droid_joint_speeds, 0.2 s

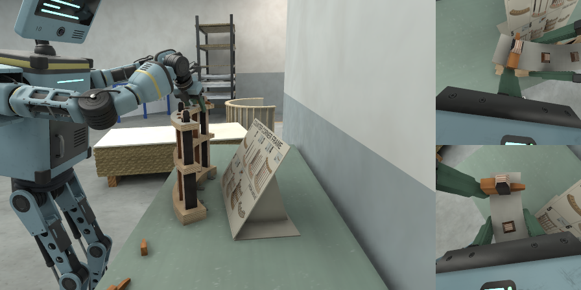R joints 88 5 -53 66 -108 82 -16, 590 56 304, 23 53 -82, 92 -38 1, 56. L joints 114 36 -95 94 -94 64 30, 578 126 315, 46 -28 -84, -51 -86 0, 0. Torso joints 508. Base. Camera 778 -1067 471, -9 96 -27, 100 9 -2

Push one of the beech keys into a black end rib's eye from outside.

[-0.01, 0.00, 0.00, 0.02, 0.01, 0.00, -0.03, 0.58, 0.02, 0.13, 0.00, 0.19, -0.02, 0.02, 0.07, 1.00, 0.000, 0.000, 0.000, 0.00]
